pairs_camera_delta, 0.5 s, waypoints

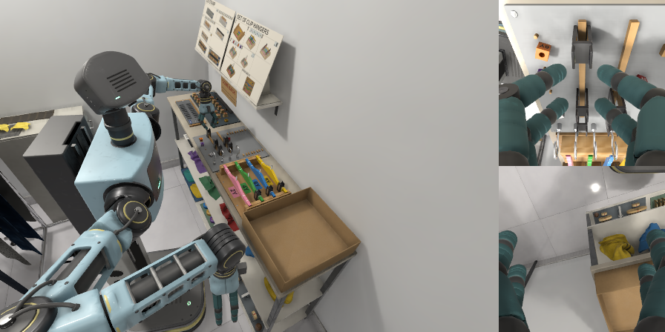R -67 320 623, -7 74 67, -20 -67 71, 112, tips 19 -66 131, 19 66 131, -19 66 131, -19 -66 131. L -233 -233 1399, 5 88 48, 89 -26 38, 27, tips 18 21 132, 19 -21 131, -19 -21 131, -19 21 131. Base. Camera 874, 7 -74 -67

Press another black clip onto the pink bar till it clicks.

R: position x=+0 y=+0 z=+0 rotation rx=+0.0 ry=+0.0 rz=+0.0 | L: position x=+1 y=+1 z=-1 rotation rx=+0.2 ry=+0.0 rz=+0.0 grip=+1 thumb thumb_x=+0 thumb_y=+0 thumb_z=+0 index index_x=+0 index_y=+0 index_z=+0 middle middle_x=+0 middle_y=+0 middle_z=+0 ring ring_x=+0 ring_y=+0 ring_z=+0 | base forward=+0 left=+0 turn_left=+0.0
